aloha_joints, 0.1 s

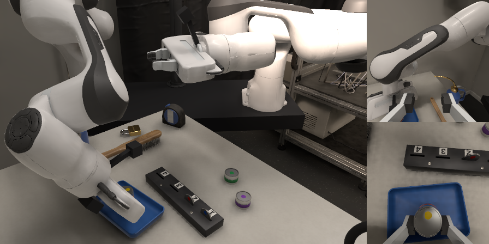R joints 4 47 8 78 23 73 50, 711 -159 51, -34 41 -85, 77 64 0, 34. L joints -39 84 93 130 -2 -14 -81, 558 -78 301, 21 -98 0, -98 -21 1, 41. Camera 1228 -63 542, -86 6 -51, 7 100 0
[-0.677, 1.459, 1.618, 2.270, -0.029, -0.237, -1.415, 0.51, 0.074, 0.822, 0.140, 1.365, 0.396, 1.276, 0.879, 0.43]

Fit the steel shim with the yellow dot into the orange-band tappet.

[-0.677, 1.459, 1.618, 2.270, -0.028, -0.238, -1.415, 0.51, 0.075, 0.816, 0.139, 1.374, 0.397, 1.268, 0.879, 0.31]
